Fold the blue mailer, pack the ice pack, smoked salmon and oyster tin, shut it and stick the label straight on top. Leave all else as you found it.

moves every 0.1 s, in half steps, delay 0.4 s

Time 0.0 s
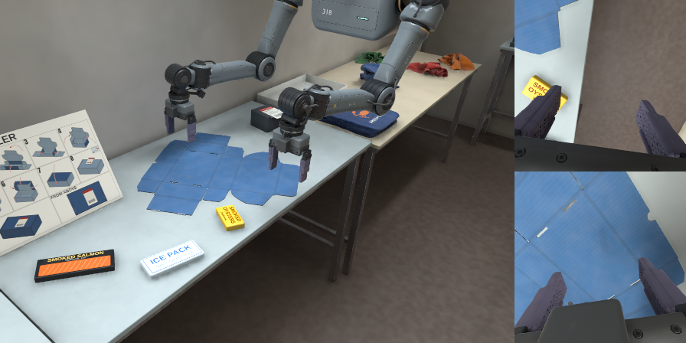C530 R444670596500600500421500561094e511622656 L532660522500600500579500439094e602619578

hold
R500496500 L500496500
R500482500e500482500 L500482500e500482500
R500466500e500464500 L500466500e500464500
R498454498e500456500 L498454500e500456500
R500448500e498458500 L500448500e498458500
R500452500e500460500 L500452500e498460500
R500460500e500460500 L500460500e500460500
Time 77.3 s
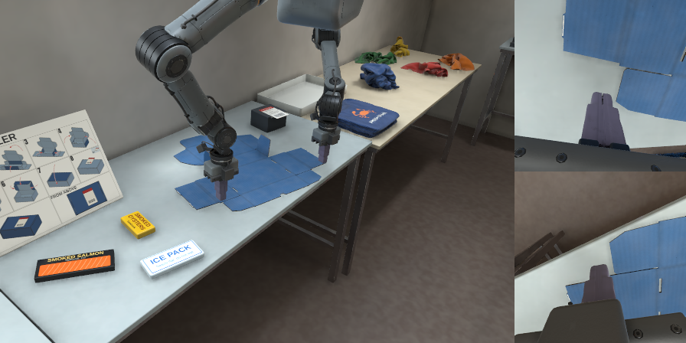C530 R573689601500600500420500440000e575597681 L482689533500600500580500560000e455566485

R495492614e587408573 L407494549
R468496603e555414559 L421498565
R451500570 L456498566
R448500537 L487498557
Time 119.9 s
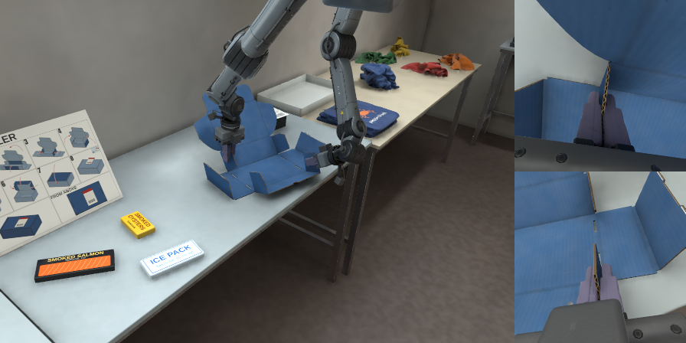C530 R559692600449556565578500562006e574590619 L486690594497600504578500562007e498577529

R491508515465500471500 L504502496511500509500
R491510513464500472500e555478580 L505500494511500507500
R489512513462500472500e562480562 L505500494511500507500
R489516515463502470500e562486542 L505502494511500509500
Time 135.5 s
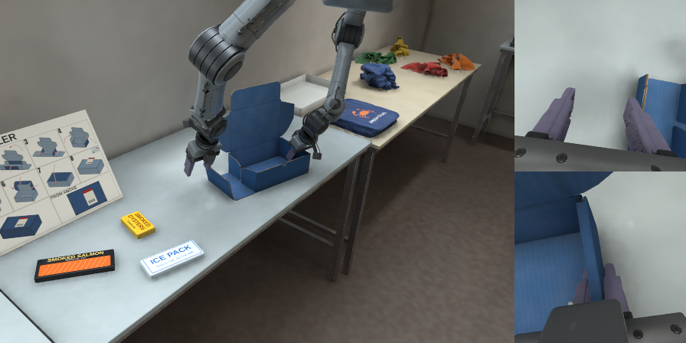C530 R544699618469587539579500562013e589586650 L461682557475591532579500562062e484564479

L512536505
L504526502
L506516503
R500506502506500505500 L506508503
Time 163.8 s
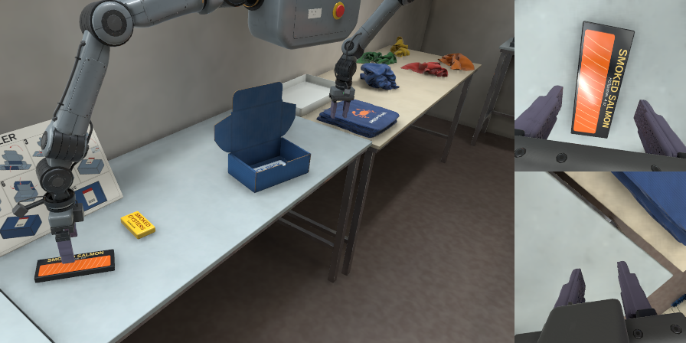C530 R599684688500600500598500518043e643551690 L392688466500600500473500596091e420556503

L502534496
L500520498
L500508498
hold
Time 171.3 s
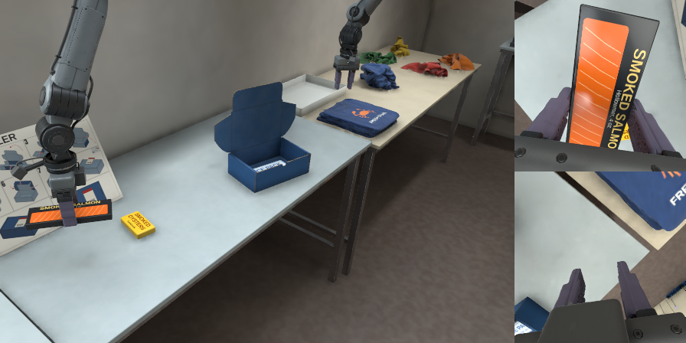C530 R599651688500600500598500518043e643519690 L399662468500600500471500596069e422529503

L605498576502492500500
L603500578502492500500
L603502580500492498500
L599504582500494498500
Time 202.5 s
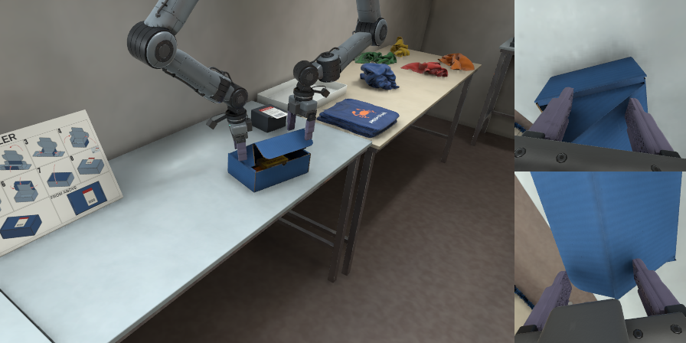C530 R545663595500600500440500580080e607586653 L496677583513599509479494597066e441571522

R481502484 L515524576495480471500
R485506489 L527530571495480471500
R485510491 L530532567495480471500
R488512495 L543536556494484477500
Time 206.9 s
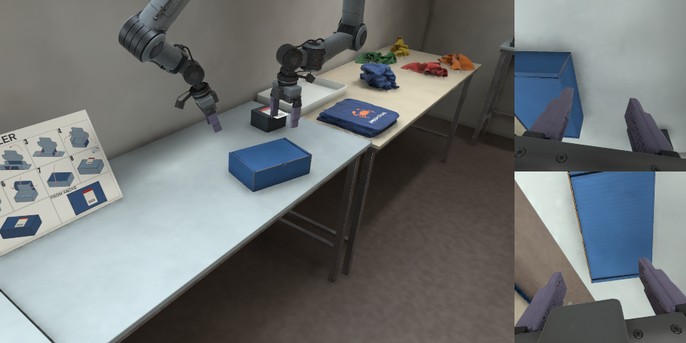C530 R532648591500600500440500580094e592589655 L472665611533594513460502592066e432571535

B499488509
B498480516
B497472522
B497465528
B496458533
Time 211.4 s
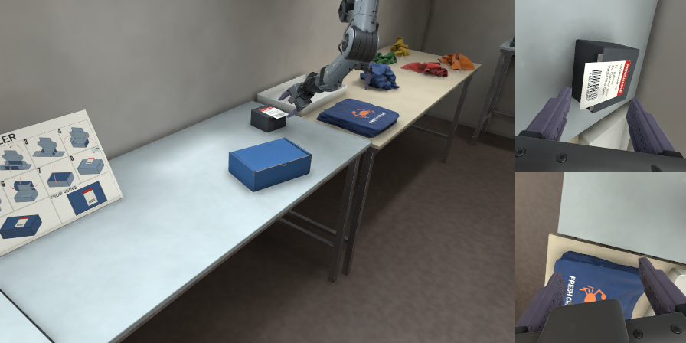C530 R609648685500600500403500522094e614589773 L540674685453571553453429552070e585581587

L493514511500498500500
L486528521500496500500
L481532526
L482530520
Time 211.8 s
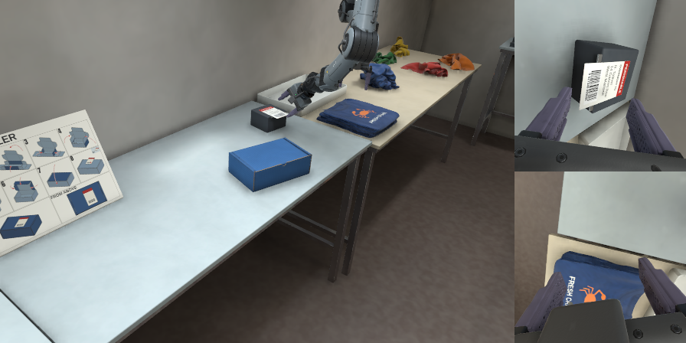C530 R609648685500600500403500522094e614589773 L540674685453571553453429552070e585581587

L487516511
hold
L500500500
L500500500500500500460
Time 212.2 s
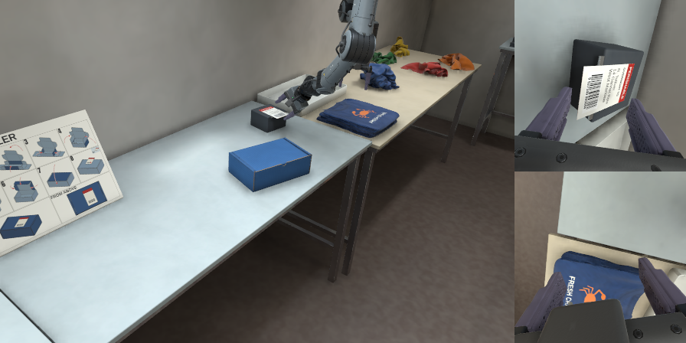C530 R609648685500600500403500522094e613589773 L537680690452571552452429552070e584584593

L500500500500500500460
L500500500500500500460
hold
hold
L500500500500500500460
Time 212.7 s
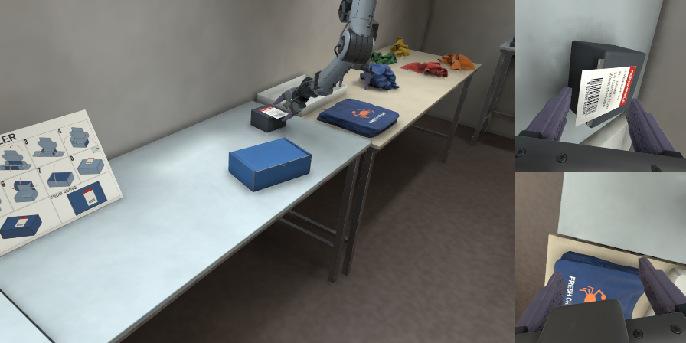C530 R609648685500600500403500522094e613589773 L536681690452571552452429552070e584585596

L500500500500500500460
L498500502500500500468
L500500500
hold
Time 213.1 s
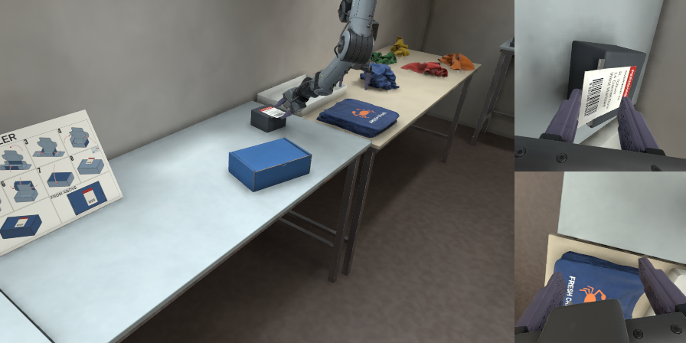C530 R609648685500600500403500522094e614589773 L536681690452571552452429552039e584585596

hold
hold
hold
hold
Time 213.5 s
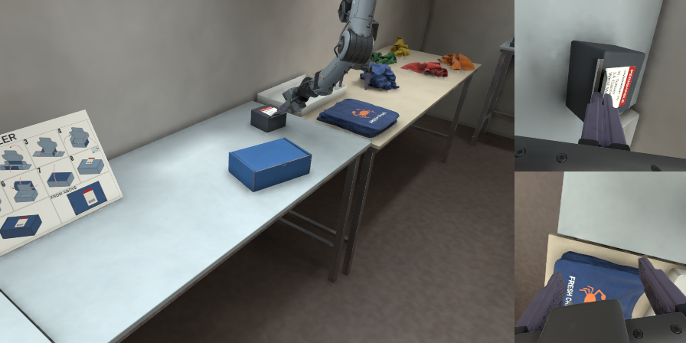C530 R609648685500600500403500522094e614589773 L536681691452571552452429552000e583585596

L502500496
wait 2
L502480496
L502456496
L503436494
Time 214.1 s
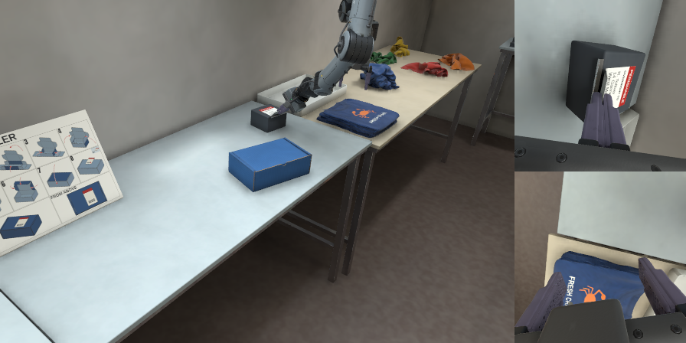C530 R609648685500600500403500522094e614589773 L536681691452570552452429551000e584585596

L503420492
L504418478
L502428458500502500500
L493452425500504500500
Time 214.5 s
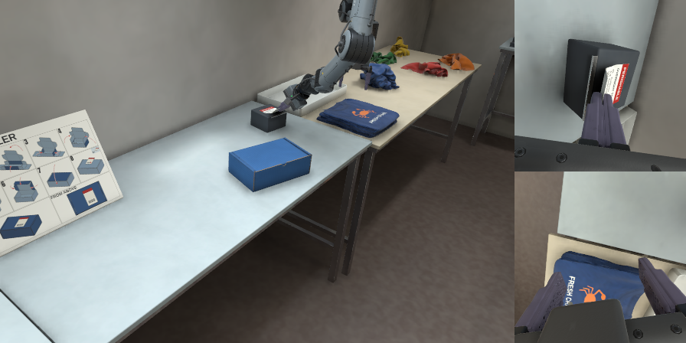C530 R609648685500600500403500522094e614589773 L536676690452571552452429552000e584584593

L484472396500506500500
L481490380500506500500e477422421
L482502378500506500500
L479508379502506500500
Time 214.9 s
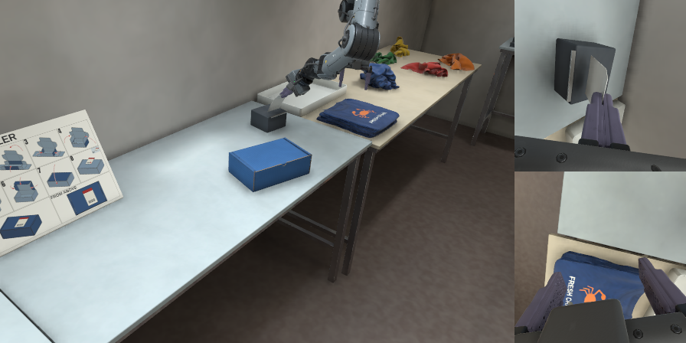C530 R609648685500600500403500522094e614589773 L537659685452571552452430552000e583576581

L479510379502506500500
L480510378500506500500
L480508378500506500500
L479504379500506500500
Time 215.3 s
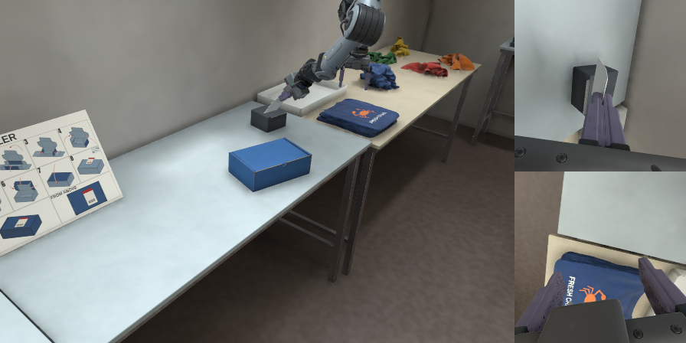C530 R609648685500600500403500522094e613589773 L534656660455571554454430554000e579560564

L481502380
L481502382500504500500
L483500388500506500500
L485498408
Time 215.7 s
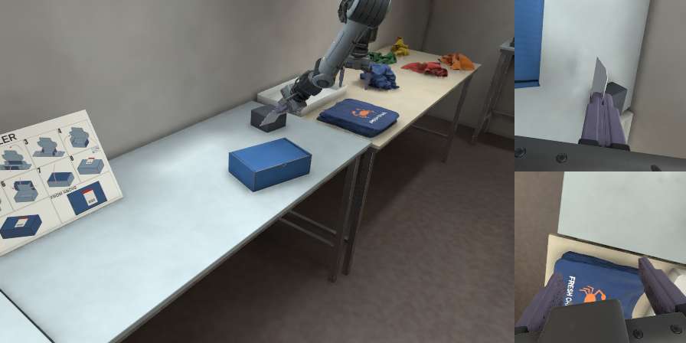C530 R609648685500600500403500522094e613589773 L529658632457571556457429556000e578546555

L490500433498504500500
L495500465
L497500490500500502500
hold
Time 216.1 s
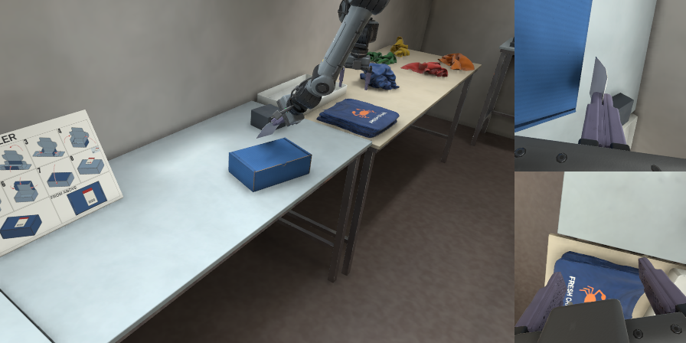C530 R609648685500600500403500522094e613589773 L525658606459571558459429557000e577537551

hold
hold
hold
L500500502
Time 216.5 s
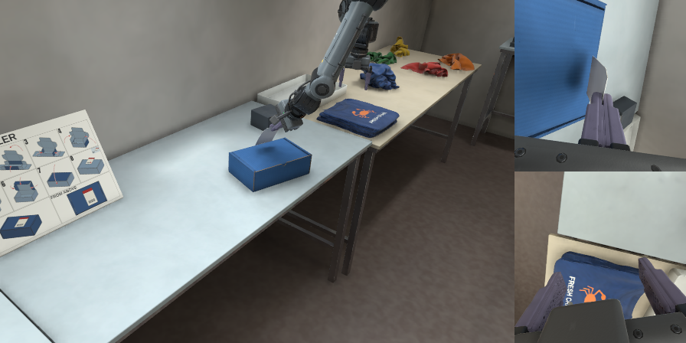C530 R609648685500600500403500522094e613589773 L524658597460571558460429559000e577535550

L498500502
hold
hold
hold
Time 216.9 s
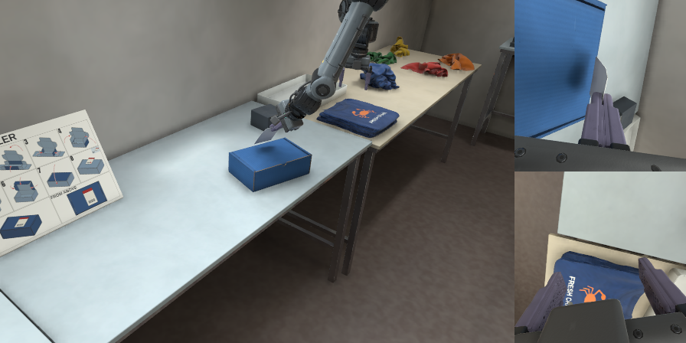C530 R609648685500600500403500522094e613589773 L524658597460571558460429559000e577535550

L500518502
L502538502
L509542495
L514538483
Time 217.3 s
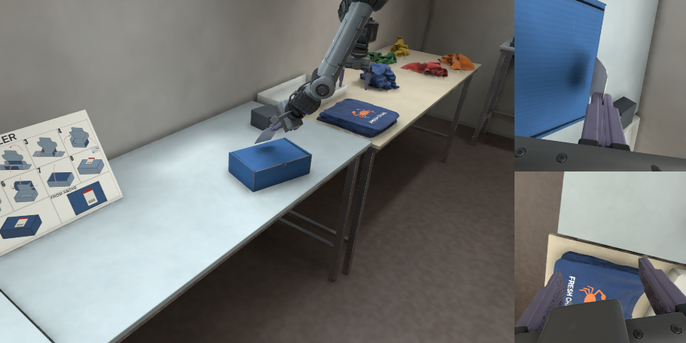C530 R609648685500600500403500522094e613589773 L524658597460571558460429559000e577535551

L514538475
L516538477
L514542481
L509544485
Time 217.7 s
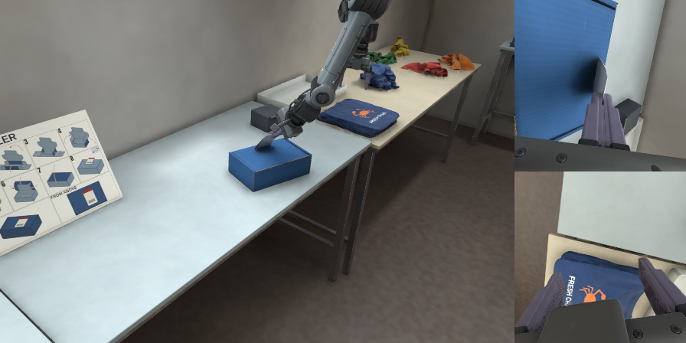C530 R609648685500600500403500522094e613589773 L525665596460571558460429558000e577541553

L505540490
L503534494
L502518498
hold
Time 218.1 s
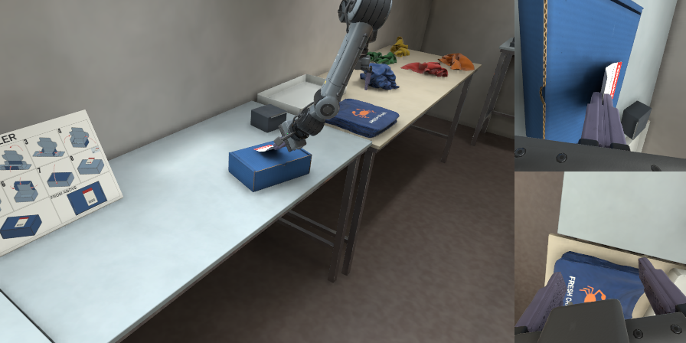C530 R609648685500600500403500522094e613589773 L528674591460571558460429558000e579549556

hold
hold
hold
hold
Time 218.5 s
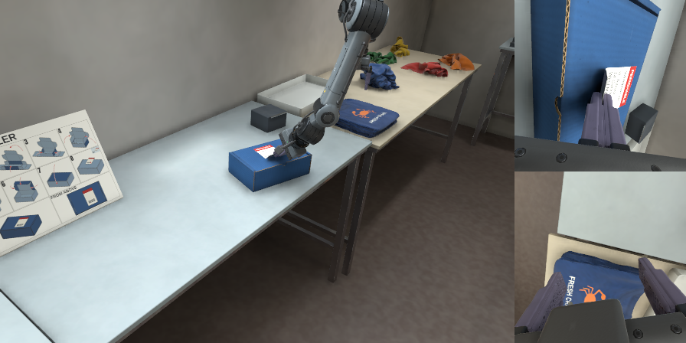C530 R609648685500600500403500522094e613589773 L528680591460571558460429558000e580556560

L502500496
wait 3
L500500498500500500512
hold
hold
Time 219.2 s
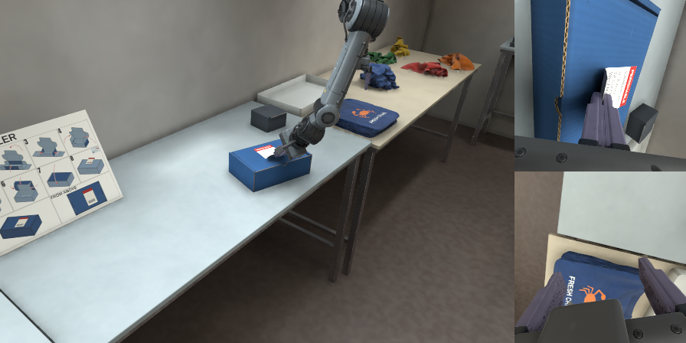C530 R609648685500600500403500522094e613589773 L529680590460571558460429558000e580556560

hold
hold
L500500500
L505498494
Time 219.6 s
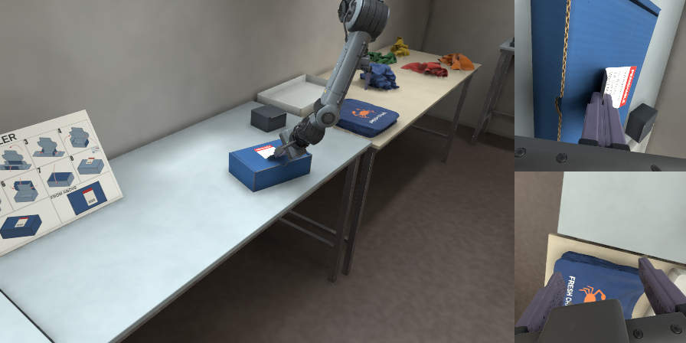C530 R609648685500600500403500522094e613589773 L529680590460570558460429558007e580556560

L512494483
L517494473492500495500
L517500473481498486500
L512504481470498479500
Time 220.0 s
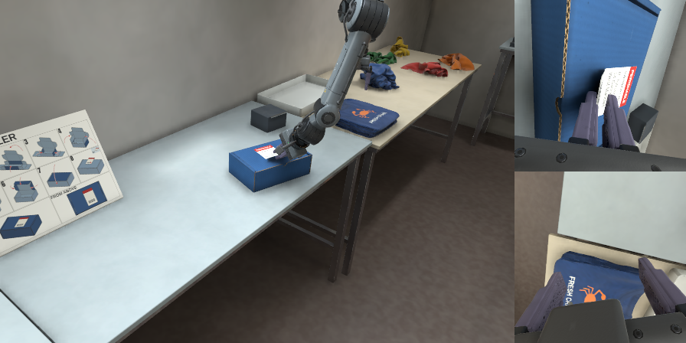C530 R609648685500600500403500522094e613589773 L529680590460571558460429558012e580556560

L509504489460500472500
L507502493455500468500
L505500492451500465500
L504500496451502467500
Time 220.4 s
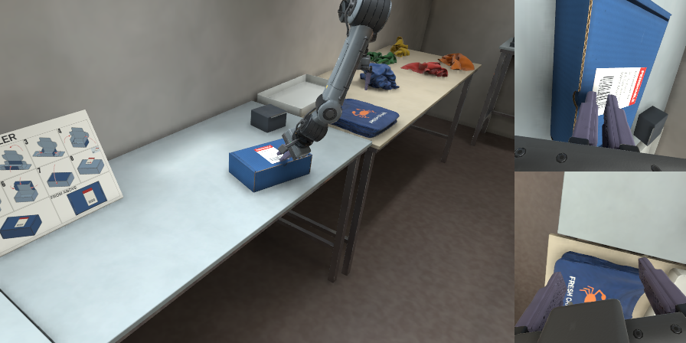C530 R609648685500600500403500522094e613589773 L532680585465579551455438564012e580551558

L498496504455502468500
L488498521466500477500
L472504542483500488500e465530533
L474510540
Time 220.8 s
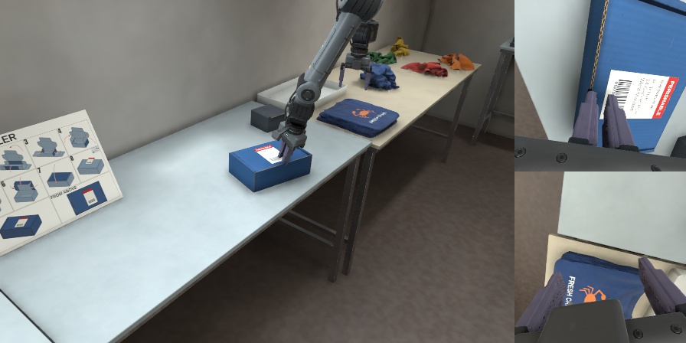C530 R609648685500600500403500522094e613589773 L534680583486597520444476579012e573543555

L484512521
L500512502500500500500
L502512500
L500512500
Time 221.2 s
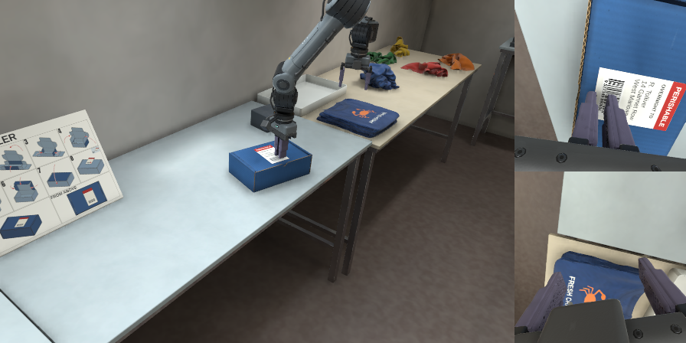C530 R609648685500600500403500522094e613589773 L530680589500600500443500582012e565548560

L500512502
L500508500
L500504500
L500500500
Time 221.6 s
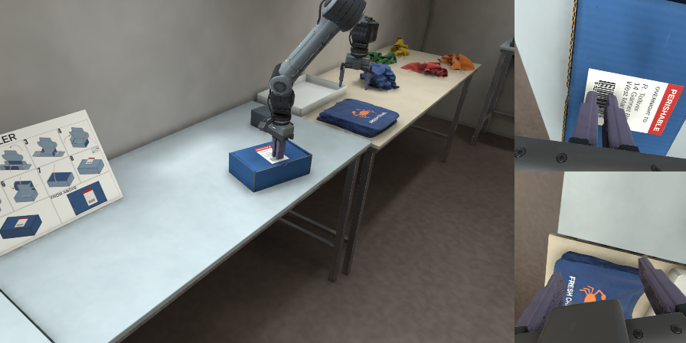C530 R609648685500600500403500522094e614589773 L529683590500600500443500582012e563551563

L500490500
L489486515
L468490543
L465500553
L481506528
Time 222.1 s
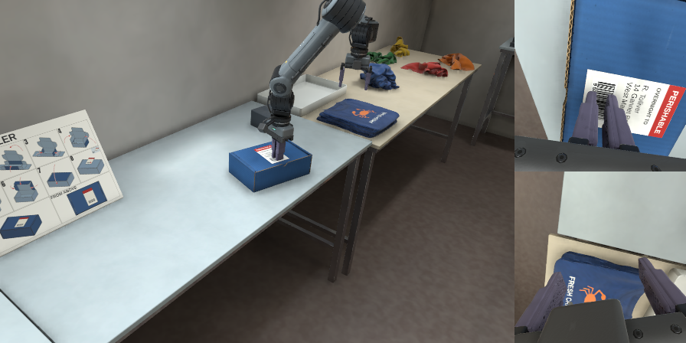C530 R609648685500600500403500522094e614589773 L529684590500600500443500582012e563552563

L498510504
L502510498
L500508500
hold
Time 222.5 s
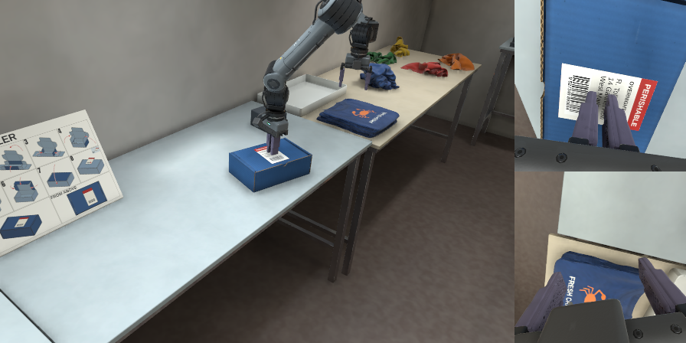C530 R609648685500600500403500522094e614589773 L524682597500600500443500582012e561554566

L500500500
L500492500
L488486517
L470490545
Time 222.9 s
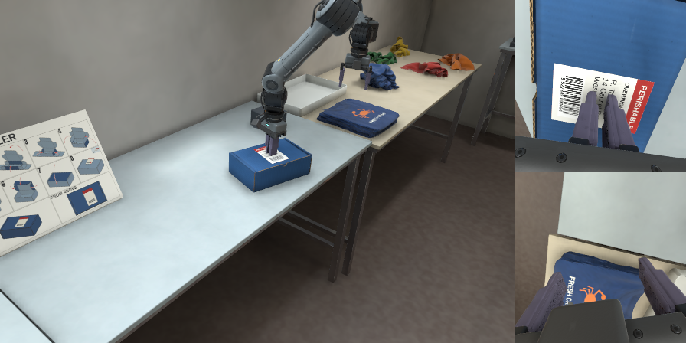C530 R609648685500600500403500522094e614589773 L524683598500600500443500582012e560555567

L467500553
L483506527
L498510502
L500512496
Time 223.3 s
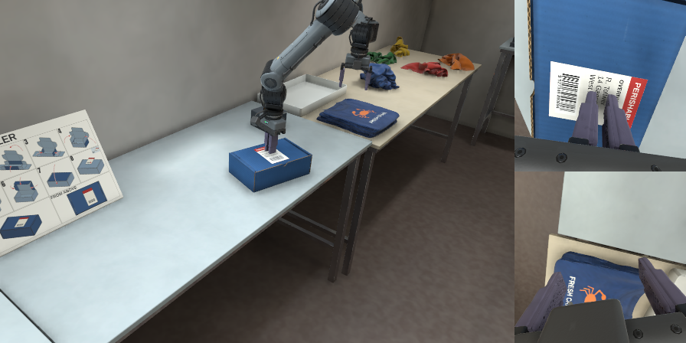C530 R609648685500600500403500522094e614589773 L522682600500600500443500582012e560555567

L500508502
hold
L500500502
L500492502
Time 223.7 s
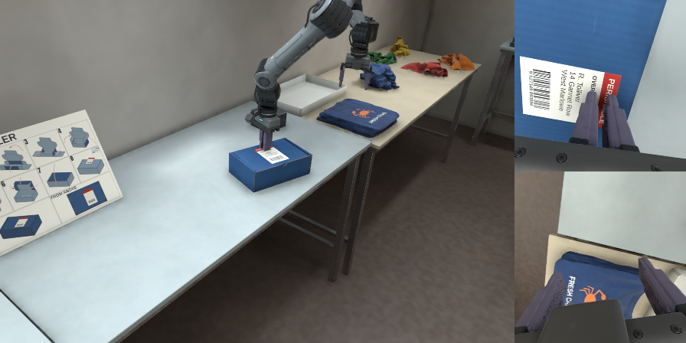C530 R609648685500600500403500522094e614589773 L518683605500600500443500582012e557558571

L502468500500500500540
L505438492500500500540
L505414488500500500540
L505398488500500500540
L507400489500500500540
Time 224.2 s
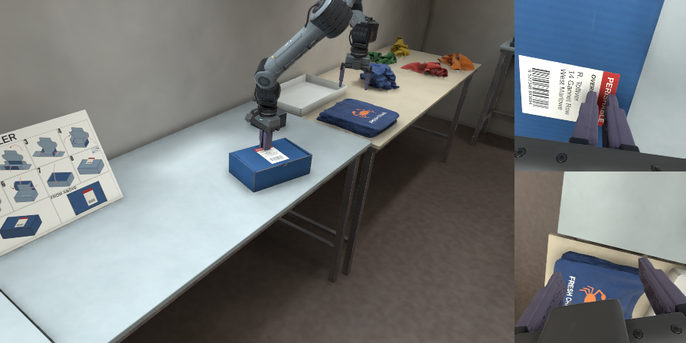C530 R609648685500600500403500522094e614589773 L518682606500600500443500582012e557558571

L505416490500500500540
L505446494500500498540
L502478498500500498540
L502496500500500500531
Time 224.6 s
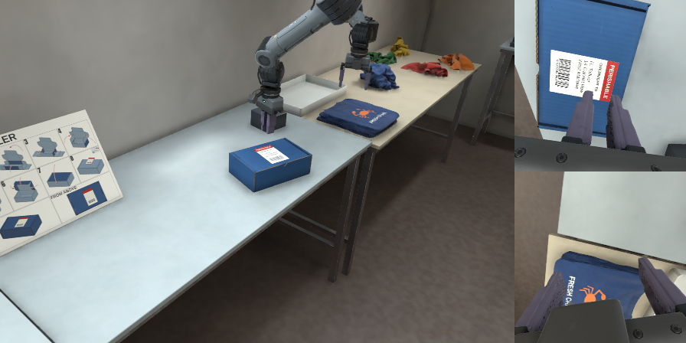C530 R609648685500600500403500522094e614589773 L519662604499600500443500582028e559547562

hold
hold
hold
hold
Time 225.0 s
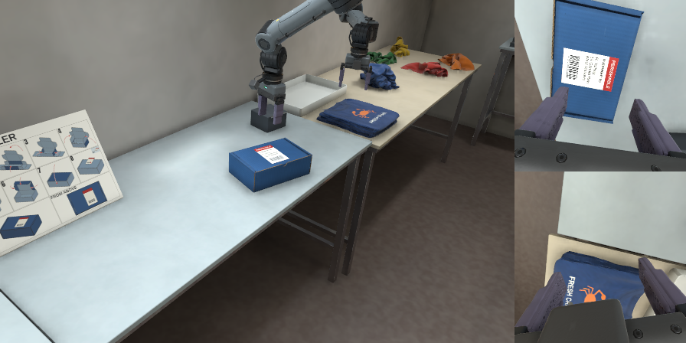C530 R609648685500600500403500522094e614589773 L520652602500600500443500582085e561539557

hold
hold
L498500502
hold
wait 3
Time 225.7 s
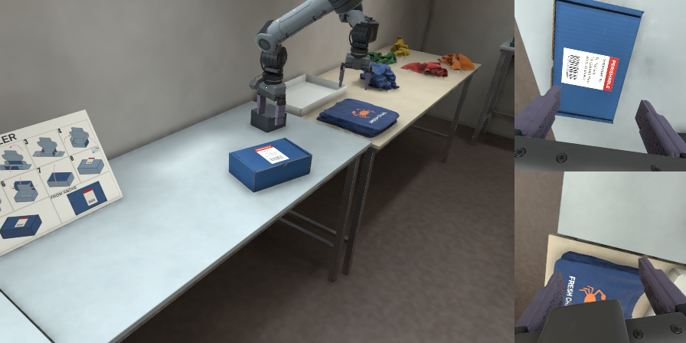C530 R609648685500600500403500522094e614589773 L520652602500600500443500582094e561539557

hold
hold
hold
hold
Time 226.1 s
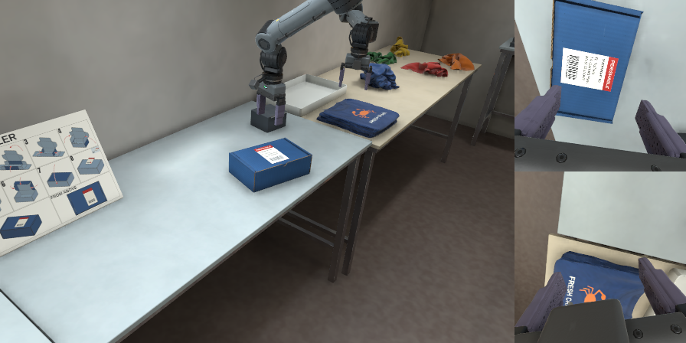C530 R609648685500600500403500522094e614589773 L520652603500600500443500582094e560539557

hold
hold
hold
hold
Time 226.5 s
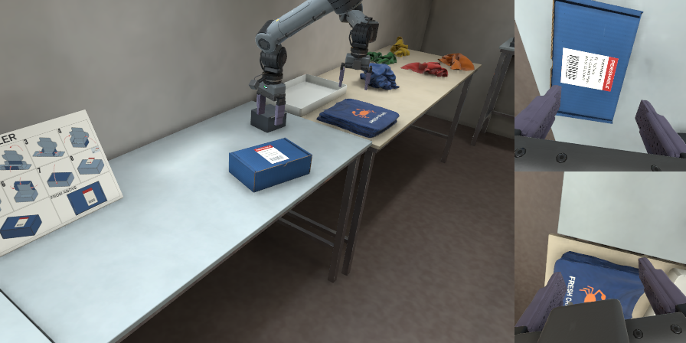C530 R609648685500600500403500522094e614589773 L520652603500600500443500582094e560539557

done
